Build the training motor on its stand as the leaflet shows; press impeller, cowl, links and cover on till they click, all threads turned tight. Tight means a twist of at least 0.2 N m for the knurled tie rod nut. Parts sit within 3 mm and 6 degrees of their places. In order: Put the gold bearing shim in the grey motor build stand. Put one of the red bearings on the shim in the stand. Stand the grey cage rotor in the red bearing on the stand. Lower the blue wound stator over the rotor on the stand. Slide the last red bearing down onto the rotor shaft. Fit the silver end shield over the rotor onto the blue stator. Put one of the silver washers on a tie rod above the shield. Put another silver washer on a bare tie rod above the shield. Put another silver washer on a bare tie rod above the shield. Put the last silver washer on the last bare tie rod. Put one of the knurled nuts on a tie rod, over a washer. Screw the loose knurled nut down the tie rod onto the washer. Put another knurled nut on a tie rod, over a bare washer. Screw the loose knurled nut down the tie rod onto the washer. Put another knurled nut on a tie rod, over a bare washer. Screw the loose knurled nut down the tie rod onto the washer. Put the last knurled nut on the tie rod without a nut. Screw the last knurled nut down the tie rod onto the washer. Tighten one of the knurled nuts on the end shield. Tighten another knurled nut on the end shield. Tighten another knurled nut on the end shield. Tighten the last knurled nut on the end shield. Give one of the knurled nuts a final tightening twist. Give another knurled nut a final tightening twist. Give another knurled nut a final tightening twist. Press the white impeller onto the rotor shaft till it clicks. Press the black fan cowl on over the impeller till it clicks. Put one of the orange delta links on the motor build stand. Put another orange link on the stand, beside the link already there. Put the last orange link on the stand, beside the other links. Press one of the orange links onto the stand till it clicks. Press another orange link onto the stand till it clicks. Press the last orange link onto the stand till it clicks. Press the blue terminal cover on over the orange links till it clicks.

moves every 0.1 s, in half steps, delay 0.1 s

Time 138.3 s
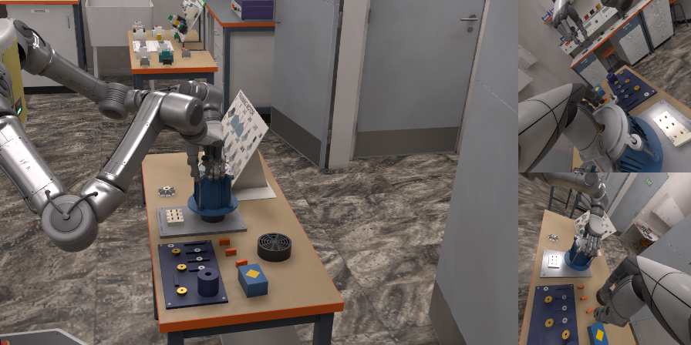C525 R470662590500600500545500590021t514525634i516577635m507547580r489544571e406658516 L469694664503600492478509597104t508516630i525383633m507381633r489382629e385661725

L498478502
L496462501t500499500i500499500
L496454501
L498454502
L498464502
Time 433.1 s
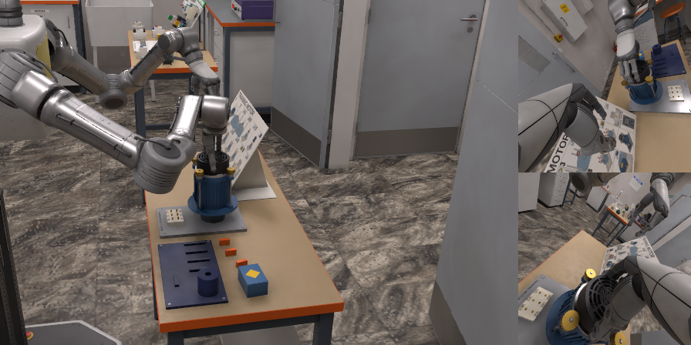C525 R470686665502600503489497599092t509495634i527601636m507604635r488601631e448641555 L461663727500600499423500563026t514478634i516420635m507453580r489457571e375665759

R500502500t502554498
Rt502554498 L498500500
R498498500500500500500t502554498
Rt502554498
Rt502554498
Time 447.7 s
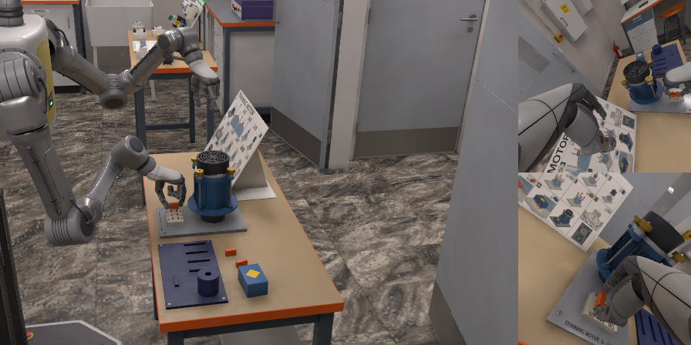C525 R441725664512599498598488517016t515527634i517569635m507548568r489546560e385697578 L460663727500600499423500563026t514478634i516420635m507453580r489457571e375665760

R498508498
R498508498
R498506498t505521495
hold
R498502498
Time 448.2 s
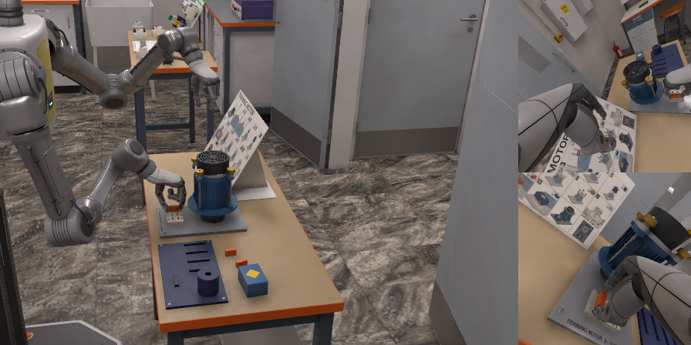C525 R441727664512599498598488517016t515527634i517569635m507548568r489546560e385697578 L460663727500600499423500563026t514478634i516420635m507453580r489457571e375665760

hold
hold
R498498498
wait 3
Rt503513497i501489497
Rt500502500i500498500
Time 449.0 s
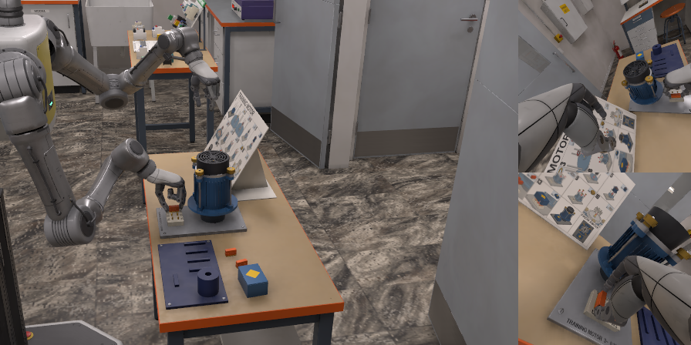C525 R441727664512599498598488517016t515527634i517569635m507548568r489546560e385697578 L460663727500600499423500563026t514478634i516420635m507453580r489457571e375665760

Rt500499500i500501500
hold
Rt500499500
Ri500501500
Rt499496500i500504500
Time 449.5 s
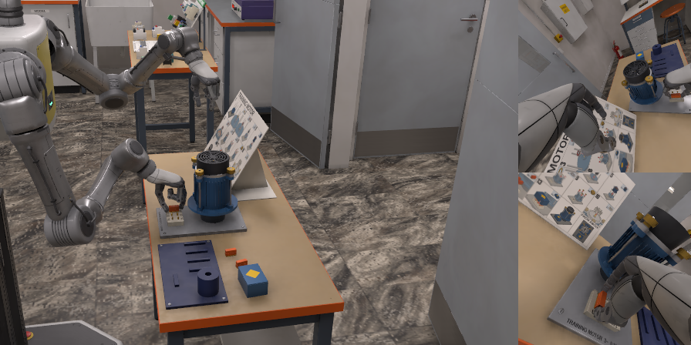C525 R441727664512599498598488517019t514525634i517571636m507548568r489546560e385697578 L460663727500600499423500563026t514478634i516420635m507453580r489457571e375665760

Rt499495500i500508500m500499505r500498504
Rt500497500i500506500m500499506r500497507
Rt500501500i499503500m499500506r500498507
R497492497m499500507r500500506
R491474496r500500504
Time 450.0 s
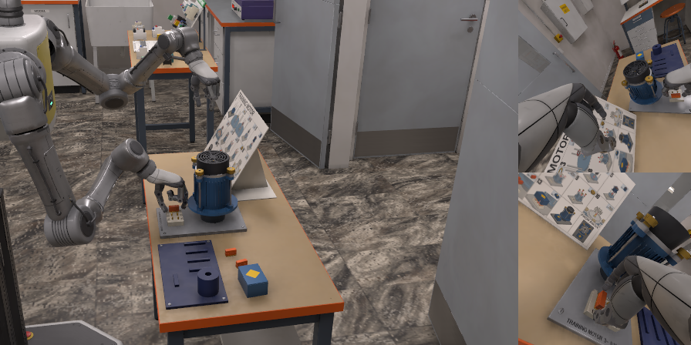C525 R441727664512599498598488517026t514521634i517578636m507547574r489543567e385697578 L460663727500600499423500563026t514478634i516420635m507453580r489457571e375665760

R488462487t500499500i500502500
R496460472m500500502
R508468455502498500500
R522482437502496498500e513492439
R533496421500496498500e517486422
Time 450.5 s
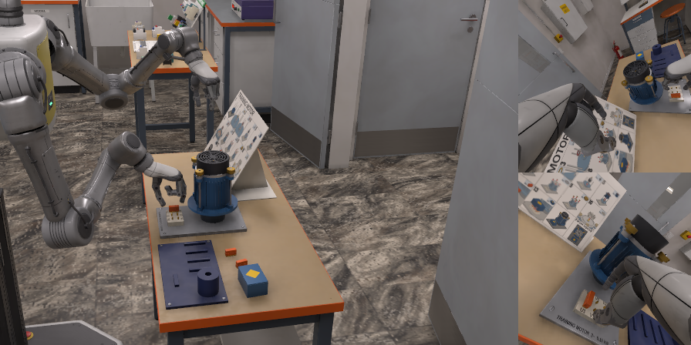C525 R441719659512599499598488518026t514521634i516581636m507547580r489543571e385697574 L460663727500600499423501563026t514478634i516420635m507453580r489457571e375665760

R539500412500494498500e513482413
R541500406502494498500e508478406
R543498407502494498500e508472406
R550498411502494498500e513466411
R559500417502494498500e519462420
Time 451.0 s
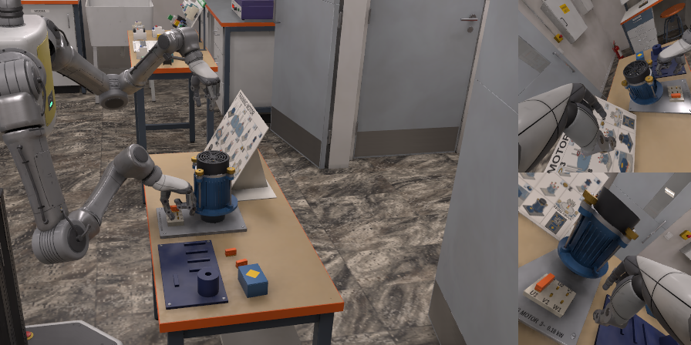C525 R451719636514599501596487523027t514521634i516581636m507547580r489543571e387691550 L460663727500600499423501563026t514478634i516420635m507453580r489457571e375665760

R569502425502494498500e525460432
R581502440502494498500e535460450
R586502453502494498500
R589502466502494498500
R585504477502494498500
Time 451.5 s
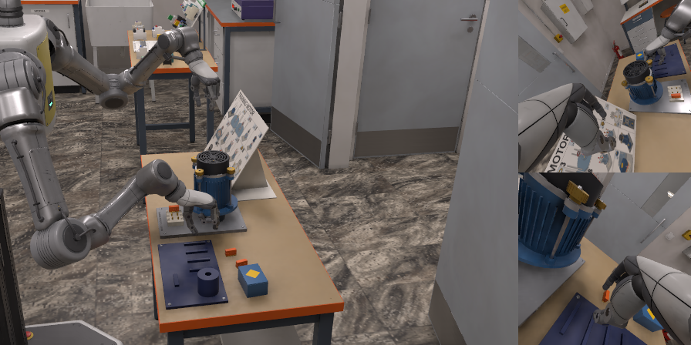C525 R471720618514599504595486528027t514521634i516581636m507547580r489543571e395681533 L461663726500600499423500563026t514478634i516420635m507453580r489457571e375665760

R569510484
R550520488500498498500
R524532495500498498500
R509532498e502504509
R500518500
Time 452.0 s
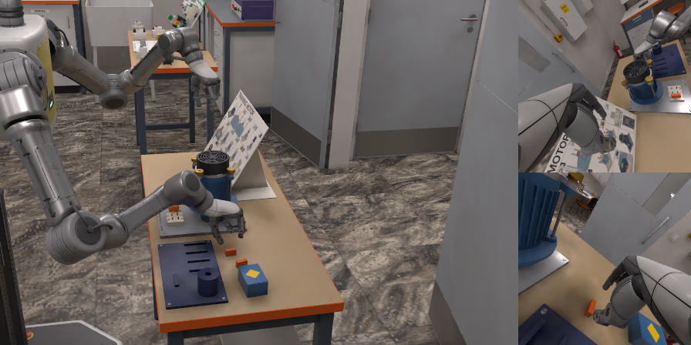C525 R488725614514599505594485532027t514521634i516581636m507547580r489543571e402677534 L461663726500600499423500563026t514478634i516420635m507453580r489457571e375665760

hold
hold
hold
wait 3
R498516500
R498532500500498498500
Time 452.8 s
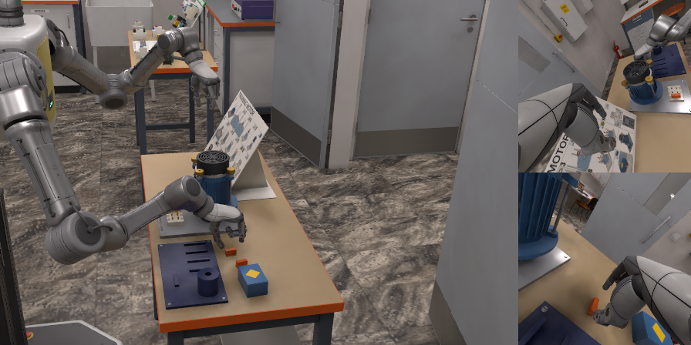C525 R488727615515599505594484532027t514521634i516581636m507547580r489543571e402678534 L461663727500600499423500563026t514478634i516420635m507453580r489457571e375665760

R498536500
R498530498
R498518498
hold
Rt501504500i500495500
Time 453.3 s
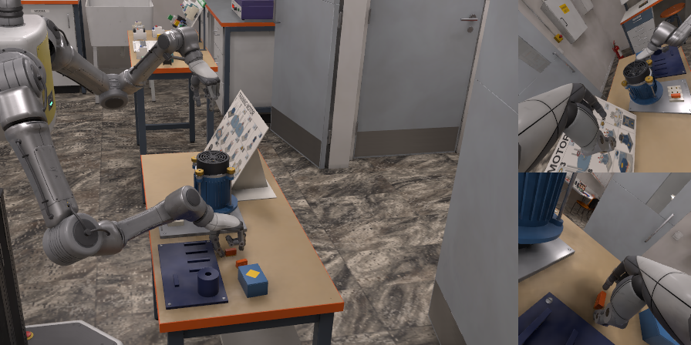C525 R488734614515599506593484532026t514521634i516581636m507547580r489543571e400680536 L460663727500600499423500563026t514478634i516420635m507453580r489457571e375665760

Rt501505500i500494500
Ri500494500
Rt501505500i500494500
Rt501505500i500494500
Rt501505500i500493500
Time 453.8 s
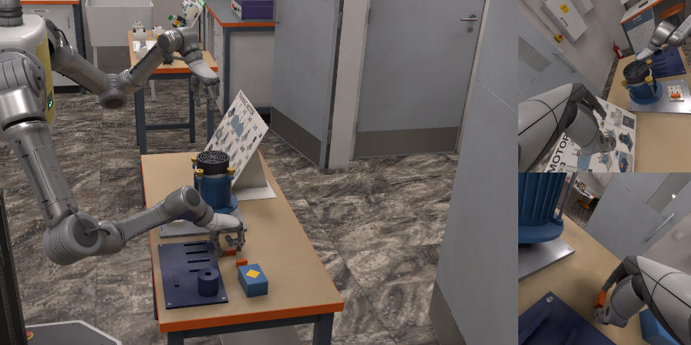C525 R488734614515599505593484533021t514523634i517574636m507547580r489543571e400680536 L460663726500600499423500563026t514478634i516420635m507453580r489457571e375665759

Rt501506500i500493500
Rt500503499i500497499
Rt501511498i501491497m500500499r500500499
Rt502519495i503484494m500500496r500500497
Rt502524494i503481493
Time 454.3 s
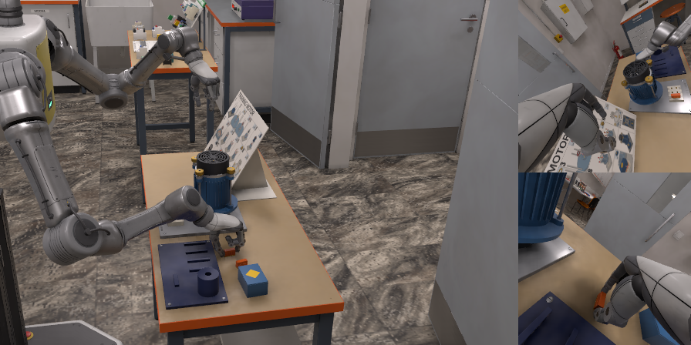C525 R488734614515599505593484533018t514524634i517568636m507547580r489543571e400680536 L460663727500600499423500563026t514478634i516420635m507453580r489457571e375665759

Rt502522495m500500497r500500497
Rt502522495m500500497r500500497
Rt502522495m500500497r500500497
Rt502522495m500500497r500500497
Rt502522495m500500497r500501497
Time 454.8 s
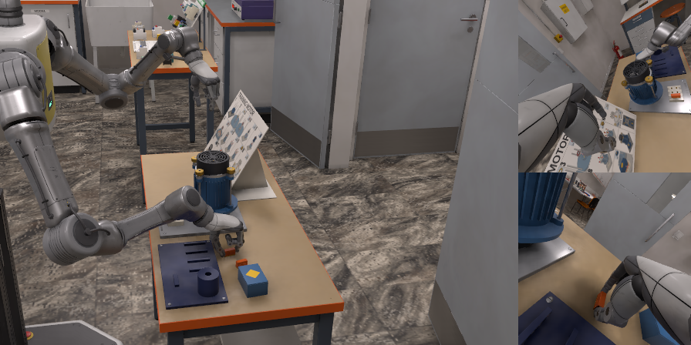C525 R488734614515599505593484533016t514525634i517567635m507547574r489543566e400680536 L460663727500600499423500563026t514478634i516420635m507453580r489457571e375665760

Rt502522495m500500497r500501497
R500496500t502522495m500500497
R500484500t502522495m500500497r500501498
R494470501t502522494m500501498
R479462502t502522494m500501498r500502499
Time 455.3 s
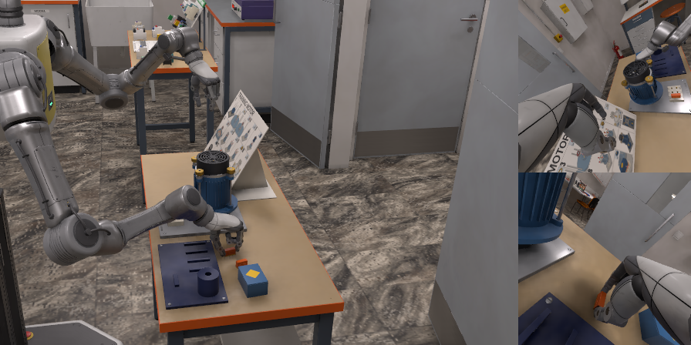C525 R488733614515599505593484533016t514525634i517567635m507547570r489545561e400680536 L461663727500600499423500563026t514478634i516420635m507453580r489457571e375665760

R460466506500502500500t502522494
R439476507t502522494e477506491
R423480514498504500500t502522494e464512494
R411480522498504500500t502522494e456520503
R408480535500504500500t502522494e455528517
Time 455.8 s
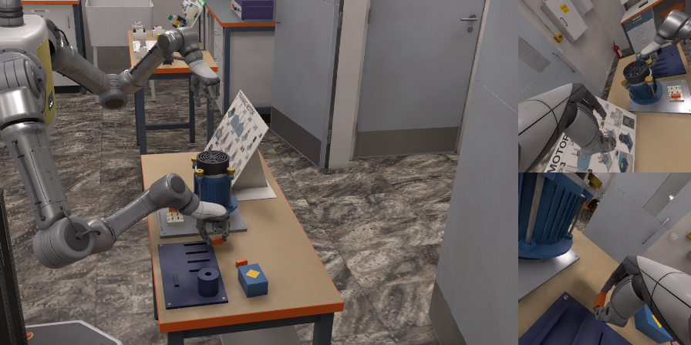C525 R476726616516599505594484531017t514525634i517568635m507548568r489546560e395681533 L460663726500600499423500563026t514478634i516420635m507453580r489457571e375665760

R412482546500506500500t502522494e462532533
R421482561500506500500t502522494
R431482573500504502500t502522494
R441484583500504502500t502522494
R450486589500504500500t502522494e497532587
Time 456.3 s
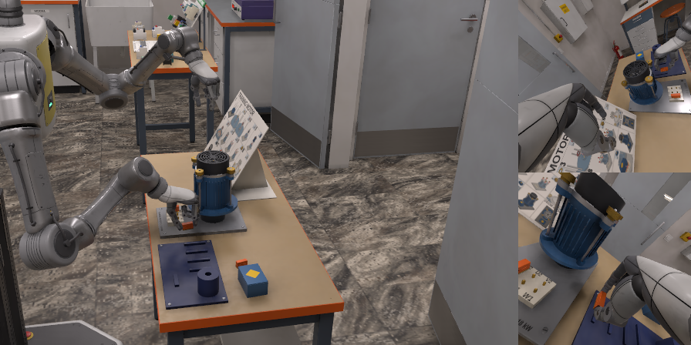C525 R455721630516599504595483526017t514525634i517568635m507548568r489546560e384689543 L460663727500600499423500563026t514478634i516420635m507453580r489457571e375665760

R455486586500504500500t502522494e499526588
R458486581500504500500t502522494e498520585
R464494572500504500500t502522494e498514575
R475506558t502522494
R489518541t502522494
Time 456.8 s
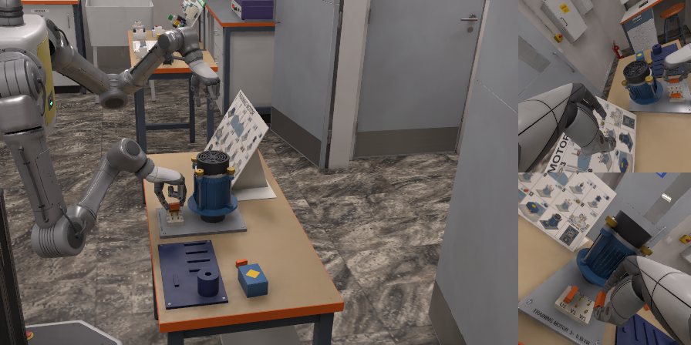C525 R443718653516599503596483522017t514525634i517568635m507548568r489546560e383696565 L460663727500600499423500563026t514478634i516420635m507453580r489457571e375665760

R502530519t502522494
R505528505t502522494
R502514498t502522494
Rt502522494
Rt502522494
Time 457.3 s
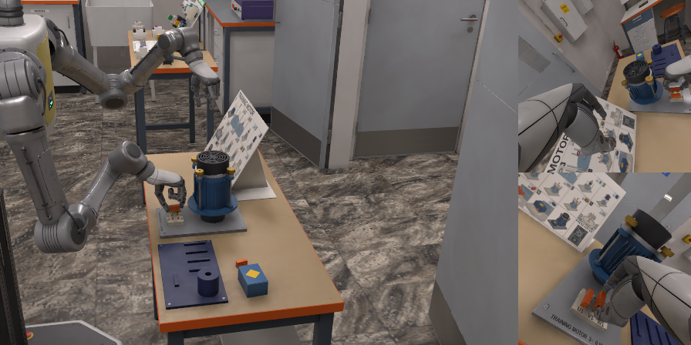C525 R443724659516599503596484522017t514525634i517568635m507548568r489546560e382697570 L461663727500600499423500563026t514478634i516420635m507453580r489457571e375665759

R498498498500502500500t501522494
Rt501522494
Rt501522494
Rt501522494
Rt501522494
Rt501522494
Rt501522494
Rt501522494
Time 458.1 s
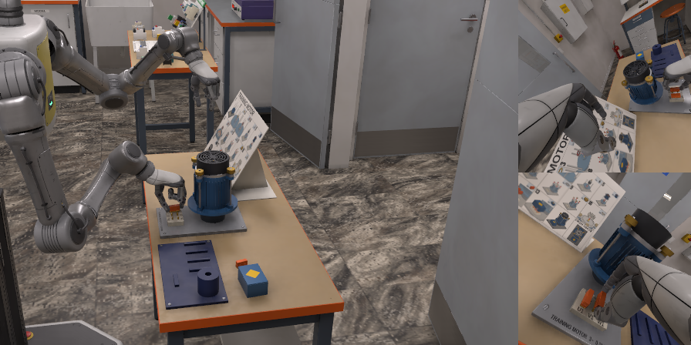C525 R443724659516599503596484521017t514525634i517568635m507548568r489546560e382697570 L460663727500600499423500563026t514478634i516420635m507453580r489457571e375665760

R500500498500500502500t501522494
R500500498499502504500t501522494
R498498498499502504500t501522494
R498498498497502503500t501522494
R500500498497502503500t501522494
R500500498499502504500t501522494
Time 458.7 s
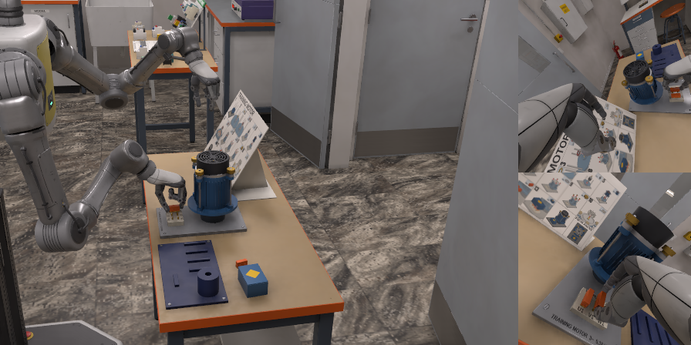C525 R443724659513599502597487520017t514525634i517568635m507548568r489546560e382697572 L460663727500600499423500563026t514478634i516420635m507453580r489457571e375665760

R498498498499502504500t501522494
R498498498497502503500t501522494
R500498498497502503500t501522494
R500500500499502504500t501522494
R500500500499502504500t501522494
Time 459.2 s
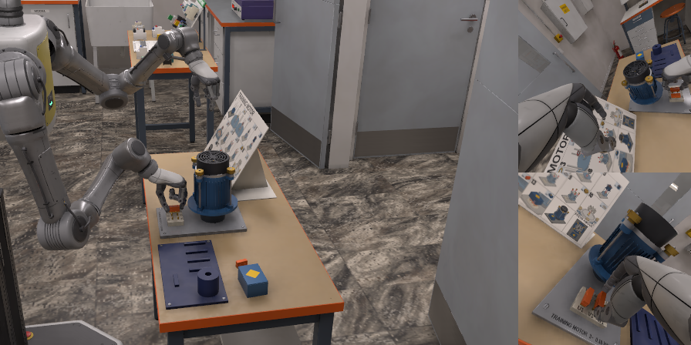C525 R443724658510600499598491519017t514525634i517568635m507548568r489546560e382697574 L460663727500600499423500563026t514478634i516420635m507453580r489457571e375665760

R498502498t501522494
R499504496500500502500t501522494
R499508496t501522494
R498510498t501522494
R498510498t501522494
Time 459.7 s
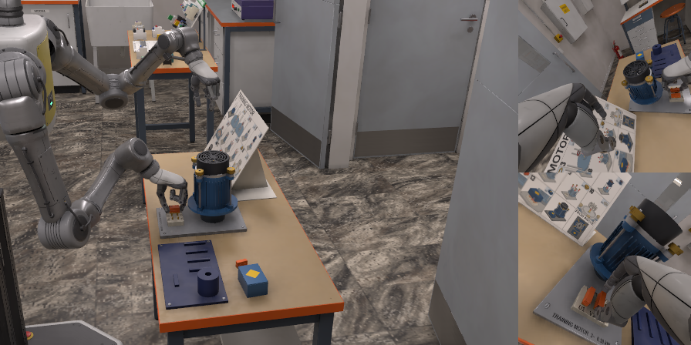C525 R443725658507600499598493518017t514525634i517568635m507548568r489546560e382697575 L460663727500600499423500563026t514478634i516420635m507453580r489457571e375665760

R498510498t501522494
R498506498t501522494
R498502498t501521494
Rt501522494
Rt501521494
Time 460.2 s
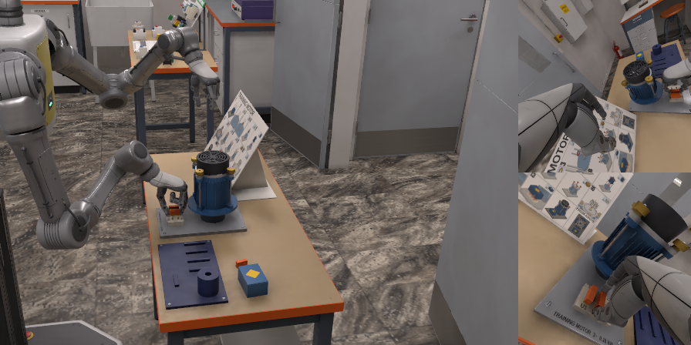C525 R443727658507600499598493518016t514526634i517568635m507548568r489546560e382697574 L460663727500600499423501563026t514478634i516420635m507453580r489457571e375665760

Rt501521494
R498498498t501521494
Rt501521494
Rt501521494i503481494
Rt501521495
Rt500513497i502489497
Rt500502500i500498500
